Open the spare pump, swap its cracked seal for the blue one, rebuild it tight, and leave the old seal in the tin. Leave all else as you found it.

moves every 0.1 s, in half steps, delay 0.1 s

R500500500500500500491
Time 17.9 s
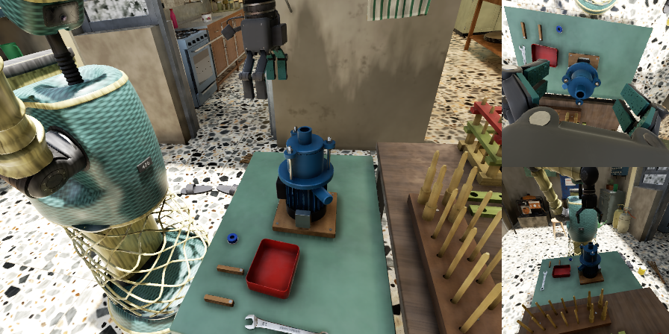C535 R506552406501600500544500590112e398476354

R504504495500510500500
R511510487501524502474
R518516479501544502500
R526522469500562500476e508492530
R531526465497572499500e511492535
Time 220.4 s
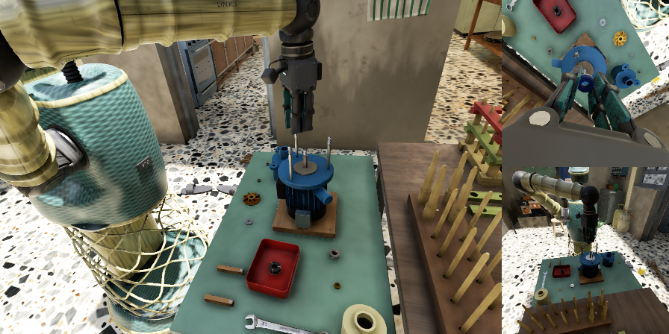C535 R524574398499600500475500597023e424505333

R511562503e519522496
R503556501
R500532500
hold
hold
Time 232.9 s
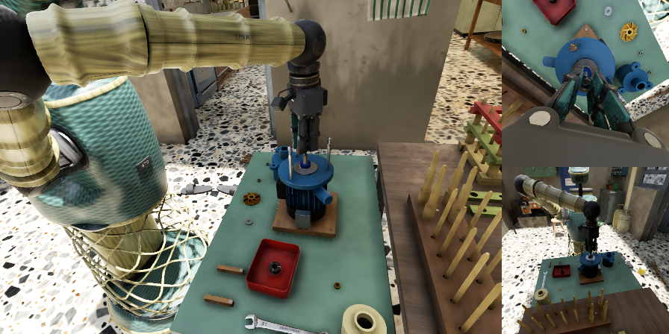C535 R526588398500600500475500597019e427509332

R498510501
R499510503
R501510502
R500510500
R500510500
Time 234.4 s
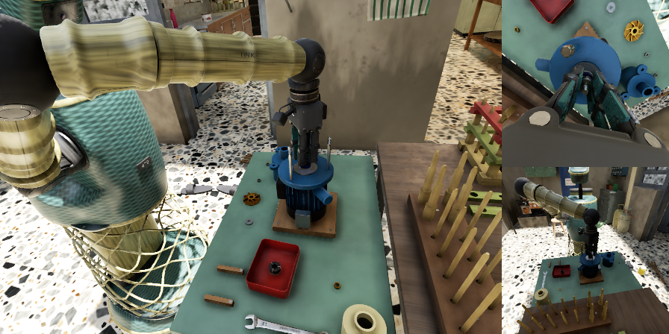C535 R526596398500600500475500597019e429512331

R500510500
R500510500
R500512500
R500514500
R500500500
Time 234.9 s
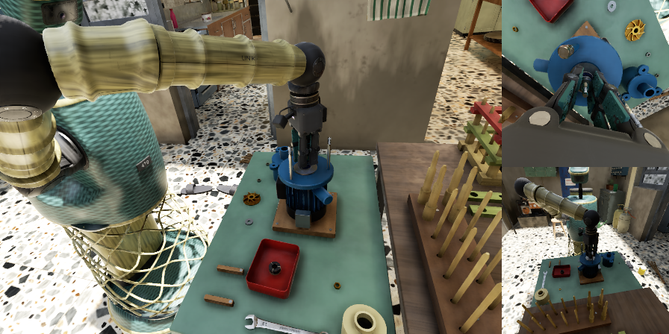C535 R526597398500600500475500597019e430512331

hold
hold
hold
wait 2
R501500502500500500517
hold
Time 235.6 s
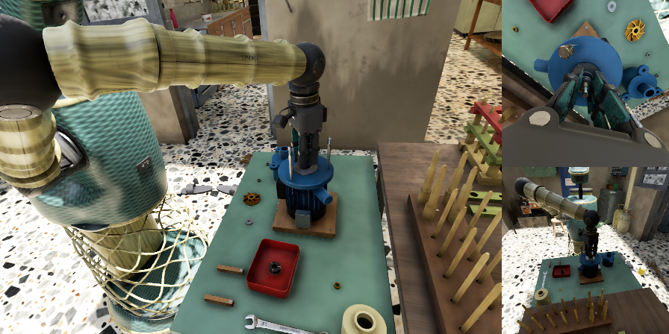C535 R526597398500600500475500597019e430512332

hold
hold
hold
hold
R498474501
R498448501
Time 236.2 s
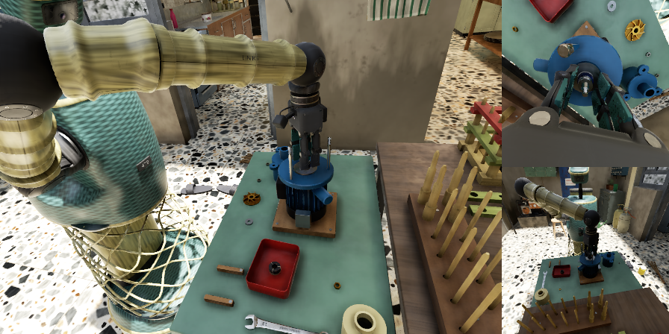C535 R526597398500600500475500597036e429511332

R498428501e484478504
R500424500e485480506
R500422500e484476509
R494424506500500500507e483474510
R476442514e478474506
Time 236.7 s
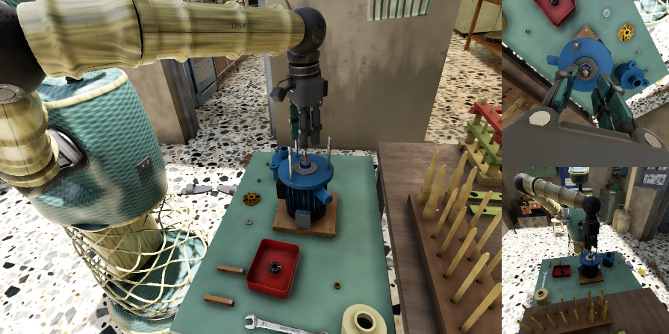C535 R525577399500600500475500597036e424504334

R454468524500500500518e472474500
R426484539e462472494
R403494552500500500514e454468491
R392508556e454470491
R392520556501500502510e458474494
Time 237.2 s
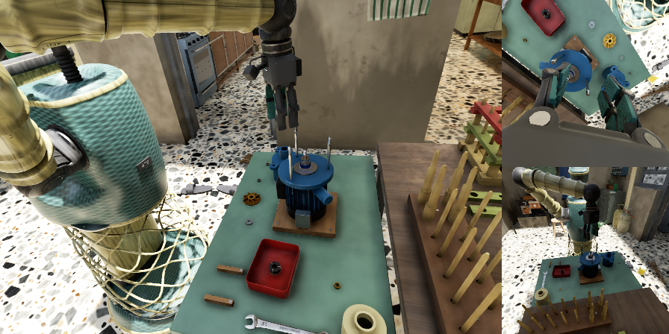C535 R507571408501600500475501597068e413496332

R407546550e475486496
R424572540e494498497
R448602527e515512498
R469620518e532524500
R484626509e545532502
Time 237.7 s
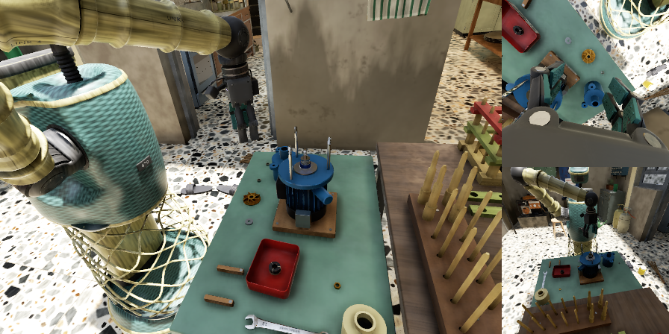C535 R487590419501600500475500597077e413496332

R493628504501500502503e550538504
R498624501e554540506
R500616500e552538510
R500594500e542530509
R500566500e529524507
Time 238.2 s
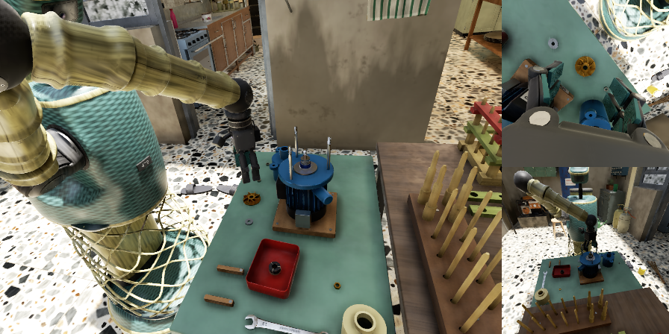C535 R485623420499600500475500597080e427506334

R500530500e514512504
R498508501e503502501
Re500498500
hold
R500504500499500498495
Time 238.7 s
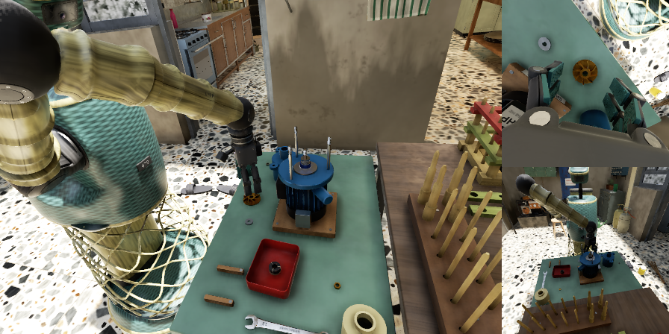C535 R485629420500600500475500597080e429508335

R500520500
R500538500500500500496
R500548500e523524503
R500548500e523526503
R498540501e519518505
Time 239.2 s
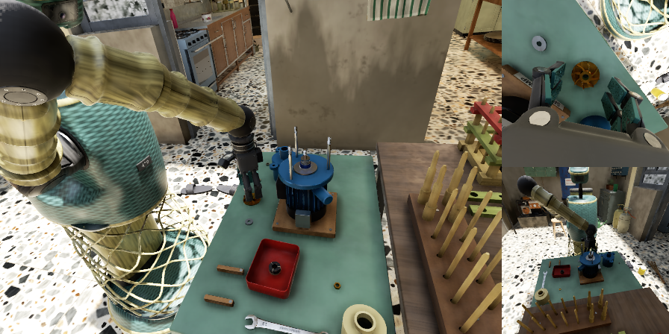C535 R485638419500600500475500597074e433512336

R500528500e515512506
R500518500
R500510500
hold
hold
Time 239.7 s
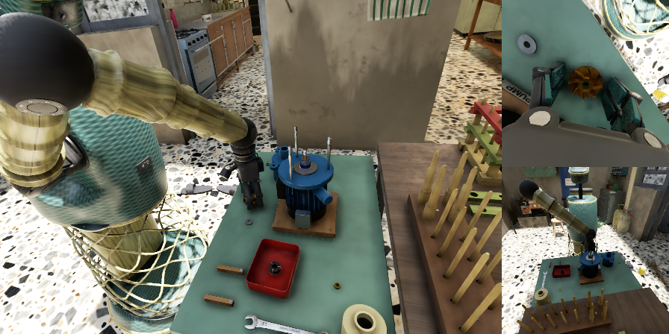C535 R485644419500600500475500597074e436514337

R500498500500500500475
hold
R500500500
hold
hold
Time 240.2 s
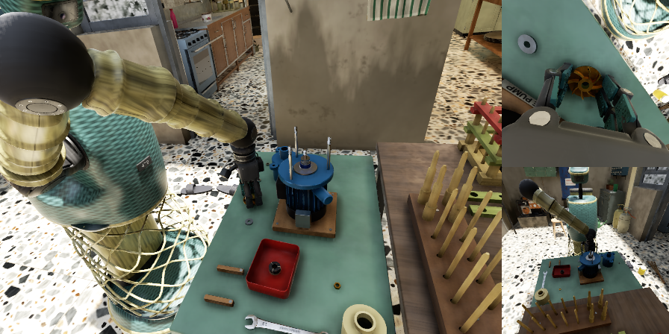C535 R485644419500600500475500597055e436514337

hold
R500500500500500500493
R500496500500500500504
R500474500
R500444500e474478490
R498410501e459466484
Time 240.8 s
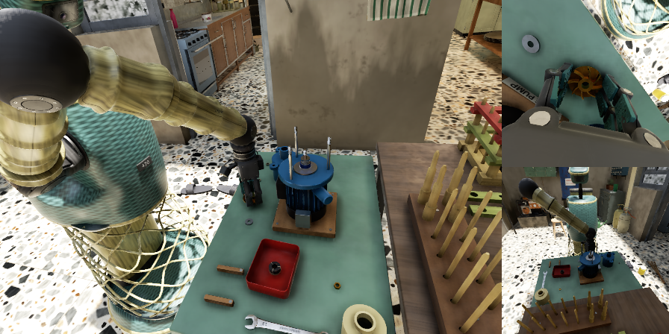C535 R485638419500600500475500597054e432511336

R501388502e447458484
R501378502e444458486
R501374502e445460487
R502372499e446460489
R502374499e450464493
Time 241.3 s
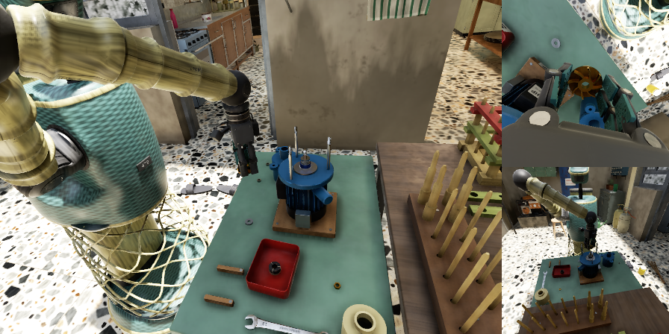C535 R485605419500600500475500597054e417500332

R510376497e457470497
R522378490e465476499
R543392478e480484502
R563414469e499496503
R584442458e519510505
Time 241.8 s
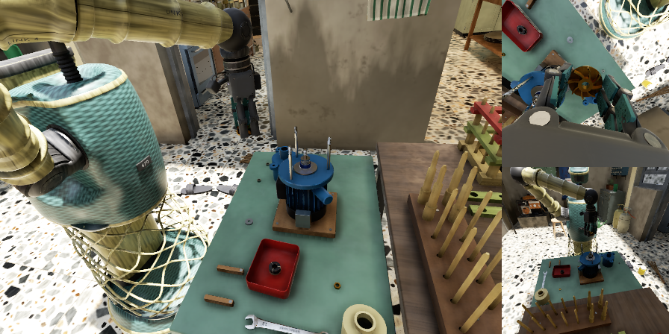C535 R494575415500600500475500597054e410494332

R600470449e534520508
R608488444e546528509
R607498445e549532509
R589510455e544530510
R566522466e533526506
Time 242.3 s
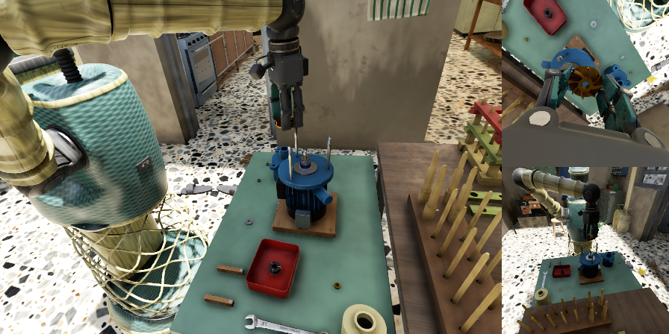C535 R520571401499600501475499597054e421502334

R539540480e526524501
R518560492e520522495
R505562497e514520492
R500552500e509516492
R500530500
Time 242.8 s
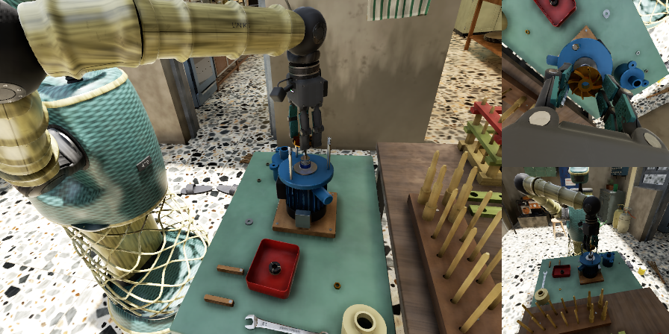C535 R525585398500600500475500597054e426508333

hold
hold
hold
R500500500
R500502500
R498504501
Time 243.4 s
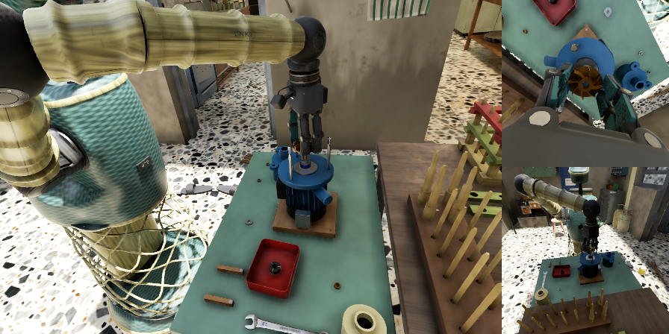C535 R526586398500600500475500597054e427508333

R498508501
R500510500
R500510500
R500508500
R501508502
